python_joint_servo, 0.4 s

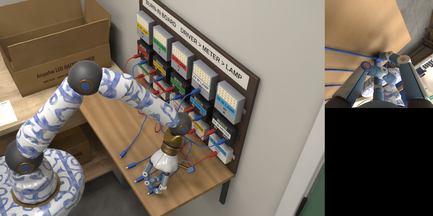R joints 12 35 -14 98 -10 70 145, 396 -217 13, -44 -11 -89, -86 -22 45, 18, tips 0 27 100, 11 3 143, -11 2 144. Torso joints 527. Base. Camera 25 -831 1053, 40 61 -68, 85 -53 2
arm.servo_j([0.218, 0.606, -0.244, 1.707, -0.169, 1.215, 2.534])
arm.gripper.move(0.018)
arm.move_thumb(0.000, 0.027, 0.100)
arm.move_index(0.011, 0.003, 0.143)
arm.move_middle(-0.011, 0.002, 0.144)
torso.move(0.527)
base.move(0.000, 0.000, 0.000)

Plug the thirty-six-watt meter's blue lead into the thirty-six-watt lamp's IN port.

arm.servo_j([0.247, 0.500, -0.215, 1.714, -0.179, 1.248, 2.356])
arm.gripper.move(0.003)
arm.move_thumb(0.000, 0.028, 0.100)
arm.move_index(-0.003, 0.002, 0.136)
arm.move_middle(0.004, 0.001, 0.136)
